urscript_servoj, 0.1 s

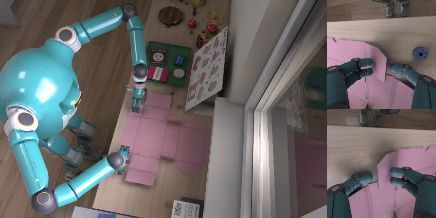R joints 74 71 -61 110 95 -66 -42, 452 -169 833, -3 38 -93, -6 92 38, 34, tips 0 -26 129, 12 25 130, -12 25 131. L joints 105 71 -101 118 97 -44 -24, 431 133 832, 1 -36 -93, -6 93 -36, 34, tips 0 26 130, 12 -25 131, -12 -25 131. Torso joints 434. Base. Camera 725 -656 2234, -10 50 -86, 97 24 3
servoj([1.2891, 1.2328, -1.0690, 1.9198, 1.6600, -1.1496, -0.7332]) # right
rq_move(187) # right
set_thumb([0.000, -0.026, 0.129]) # right
set_index([0.012, 0.025, 0.130]) # right
set_middle([-0.012, 0.025, 0.131]) # right
servoj([1.8259, 1.2387, -1.7634, 2.0509, 1.6965, -0.7641, -0.4167]) # left
rq_move(186) # left
set_thumb([0.000, 0.026, 0.130]) # left
set_index([0.012, -0.025, 0.131]) # left
set_middle([-0.012, -0.025, 0.131]) # left
set_torso([0.434])
set_base([0.000, 0.000, 0.0000])

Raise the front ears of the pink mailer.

servoj([1.2911, 1.2267, -1.0570, 1.9329, 1.6701, -1.1419, -0.7184]) # right
servoj([1.8219, 1.2351, -1.7427, 2.0507, 1.7231, -0.7541, -0.4250]) # left
rq_move(185) # left
set_thumb([0.000, 0.027, 0.130]) # left
